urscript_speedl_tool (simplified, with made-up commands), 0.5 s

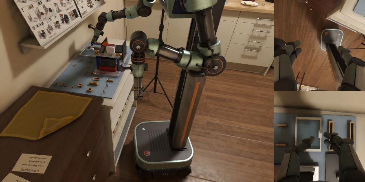R -336 698 1458, -44 89 12, 13 -6 99, 23, tips 0 -21 145, 12 20 147, -12 20 147. L 16 567 710, 0 100 0, -9 0 100, 100, tips 0 60 146, 12 -58 147, -12 -58 147. Base. Camera 789, 2 63 77, 100 -2 0

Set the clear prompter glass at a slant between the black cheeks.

right: speedl(in_tool([-0.002, 0.010, 0.024, 0.04, 0.04, 0.15]), a=5)
right: rq_move(208)
right: set_thumb([0.000, 0.000, 0.000])
right: set_index([0.000, 0.000, 0.000])
right: set_middle([0.000, 0.000, 0.000])
left: speedl(in_tool([0.000, 0.000, 0.000, 0.00, 0.00, 0.00]), a=5)
left: rq_move(52)
left: set_thumb([0.000, 0.000, 0.000])
left: set_index([0.000, 0.000, 0.000])
left: set_middle([0.000, 0.000, 0.000])
set_base([0.000, 0.000, 0.000])
